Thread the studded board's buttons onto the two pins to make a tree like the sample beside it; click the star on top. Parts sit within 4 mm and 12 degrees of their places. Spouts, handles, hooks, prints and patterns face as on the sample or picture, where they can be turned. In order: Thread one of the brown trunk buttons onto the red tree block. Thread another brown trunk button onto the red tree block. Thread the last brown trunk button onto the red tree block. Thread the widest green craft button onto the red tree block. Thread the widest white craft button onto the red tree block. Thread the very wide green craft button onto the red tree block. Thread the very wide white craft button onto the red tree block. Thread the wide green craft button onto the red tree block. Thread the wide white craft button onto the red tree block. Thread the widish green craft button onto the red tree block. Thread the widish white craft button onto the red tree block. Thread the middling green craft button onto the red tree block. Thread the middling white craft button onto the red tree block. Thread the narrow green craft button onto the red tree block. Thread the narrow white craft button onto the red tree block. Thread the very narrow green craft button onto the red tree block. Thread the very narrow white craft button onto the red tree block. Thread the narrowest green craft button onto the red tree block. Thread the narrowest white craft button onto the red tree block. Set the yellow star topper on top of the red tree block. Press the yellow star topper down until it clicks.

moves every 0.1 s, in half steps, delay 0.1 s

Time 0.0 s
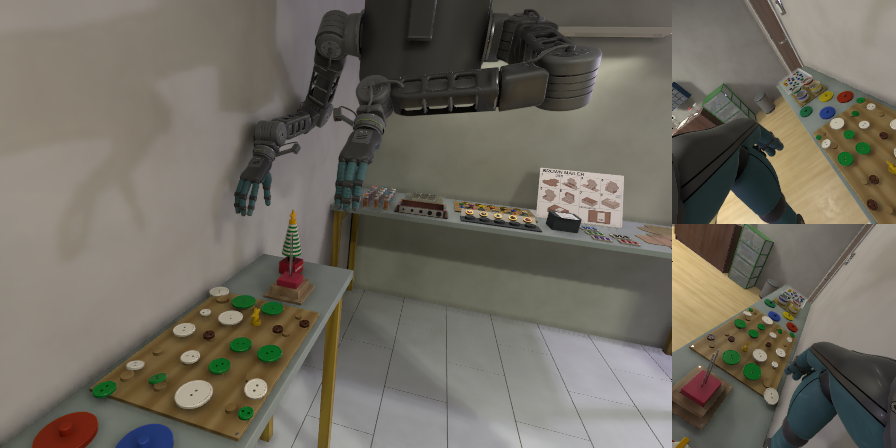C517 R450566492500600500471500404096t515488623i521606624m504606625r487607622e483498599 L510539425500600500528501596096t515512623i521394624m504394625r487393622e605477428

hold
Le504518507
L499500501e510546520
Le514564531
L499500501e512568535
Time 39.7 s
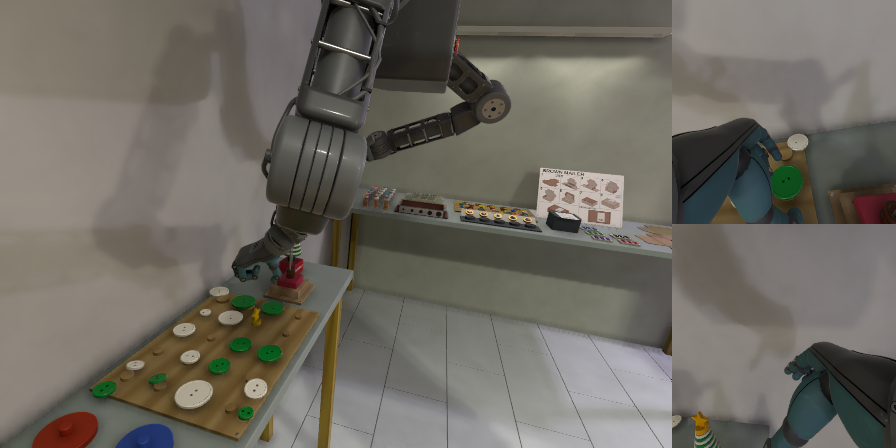C517 R494553541455580459415476546096t515488623i521606624m504606625r487607622e613484525 L458600448502594534600499498042t514492619i515414619m506457574r490460566e496515350

L467538466499468501500
L478538485500482500500
L488524495499492501500
hold
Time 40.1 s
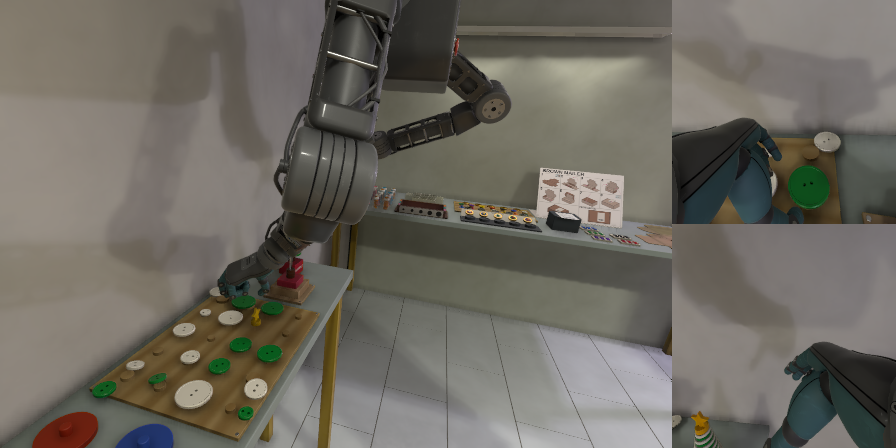C517 R494553541455580459415476546096t515488623i521606624m504606625r487607622e613484525 L451608441492594533597500523042t515492618i515414619m506457574r490460566e499517354

hold
hold
L499504517500490500500
L494510532500480500500
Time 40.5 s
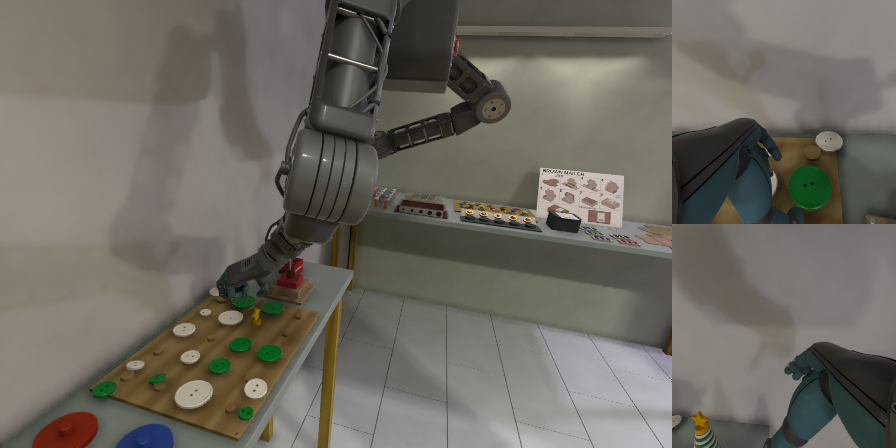C517 R494553541455580459415476546096t515488623i521606624m504606625r487607622e613484525 L451608441491594532597501524042t515492618i515414619m506457574r490460566e499518355

L495520539501474499500
L493530528500474500500
L498530515500482500500
L500524508
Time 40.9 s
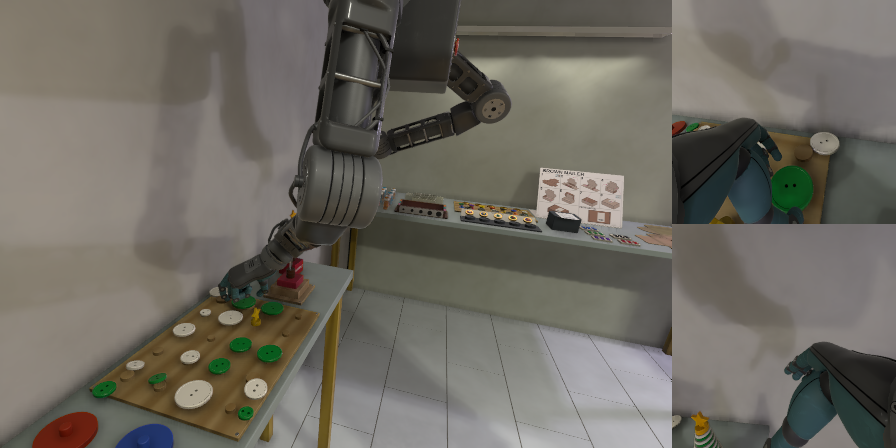C517 R494553541455580459415476546096t515488623i521606624m504606625r487607622e613484525 L450612447486594531592501539042t515492618i515414619m506457574r490460566e502523366

hold
L499504499
L500500500
hold
Lt500498497i500505493
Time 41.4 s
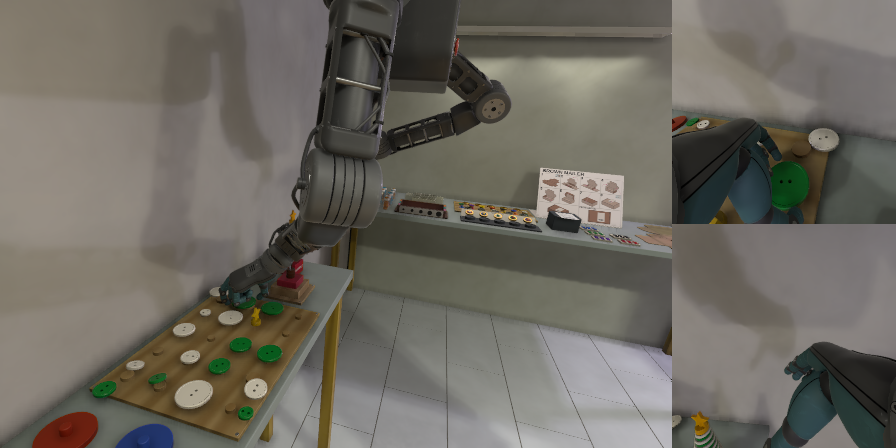C517 R494553541455580459415476546096t515488623i521606624m504606625r487607622e613484525 L449615448485594531591501542042t515492618i515414619m506457574r490460566e503524369

L500504500t500495493
L500508503t500496492i500504492
Lt500496493i501504494
Lt501496495i501504496
